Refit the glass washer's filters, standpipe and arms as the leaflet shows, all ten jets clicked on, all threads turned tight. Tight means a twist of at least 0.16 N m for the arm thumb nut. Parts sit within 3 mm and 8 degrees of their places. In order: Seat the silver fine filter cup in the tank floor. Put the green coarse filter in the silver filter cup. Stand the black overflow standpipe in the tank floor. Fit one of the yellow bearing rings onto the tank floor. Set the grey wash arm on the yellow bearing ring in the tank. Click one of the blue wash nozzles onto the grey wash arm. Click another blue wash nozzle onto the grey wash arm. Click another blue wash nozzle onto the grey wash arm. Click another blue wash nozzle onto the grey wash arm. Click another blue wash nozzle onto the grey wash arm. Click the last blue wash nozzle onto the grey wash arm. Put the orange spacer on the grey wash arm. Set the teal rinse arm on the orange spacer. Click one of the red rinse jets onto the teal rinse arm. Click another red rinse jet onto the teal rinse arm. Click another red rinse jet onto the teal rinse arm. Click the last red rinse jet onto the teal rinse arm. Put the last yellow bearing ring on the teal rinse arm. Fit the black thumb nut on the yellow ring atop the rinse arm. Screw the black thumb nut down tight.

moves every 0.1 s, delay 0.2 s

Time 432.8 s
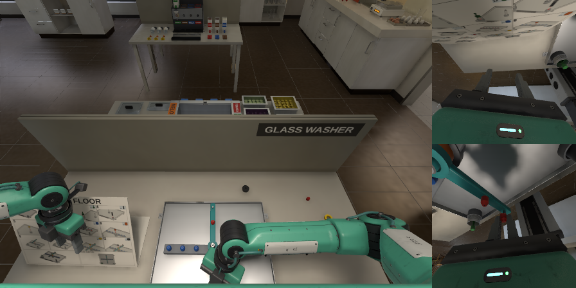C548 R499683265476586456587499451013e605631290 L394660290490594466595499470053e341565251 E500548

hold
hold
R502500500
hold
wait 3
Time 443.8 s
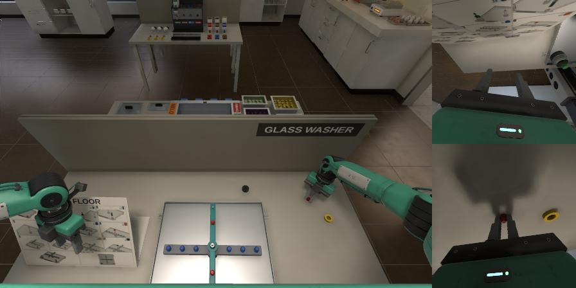C548 R607715355476594475571500429014e627610292 L394659290490594466595499470053e340565251 E500548

R464476492
R457474491
R453474490
R453476490
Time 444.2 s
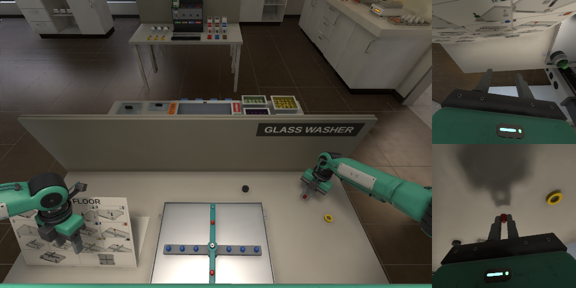C548 R597707354476594476571500430014e631607290 L394659290490594466595500470053e340565251 E500548

R453477490e497495509
R453477490
R452478490
R451479490
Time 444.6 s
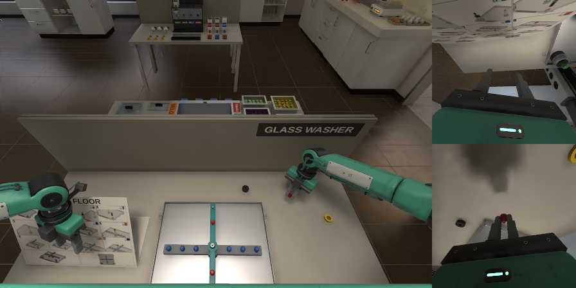C548 R576696350476594475571499430014e633604291 L394659290490594466595499470053e340565251 E500548

R451480490
R451481490
R451483490
R450485489
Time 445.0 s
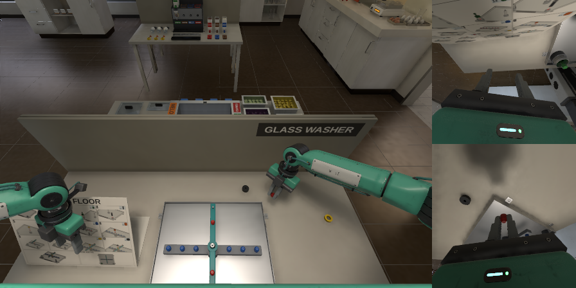C548 R555687345476594475571500430014e629604295 L394659290490594466595500470053e340565251 E500548

R450488489
R449490489
R449494490
R449498489
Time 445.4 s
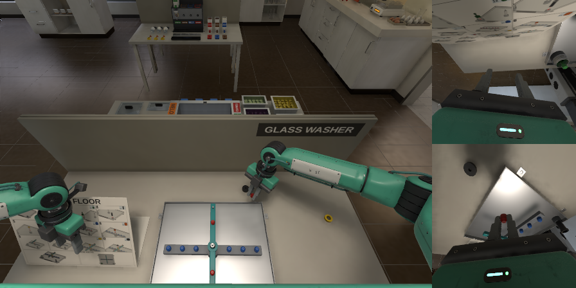C548 R532681341476594475571499430014e620606302 L394659290490594466595499470053e340565251 E500548

R450503489
R454507490
R466510493500500500500
R478510495
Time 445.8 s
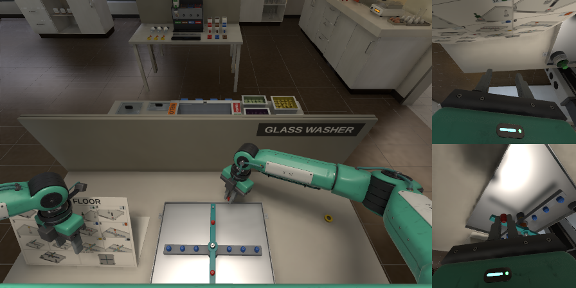C548 R510680336476594475571499430014e605611309 L394660290490594466595499470053e340565251 E500548

R490505497
R498501498
hold
hold
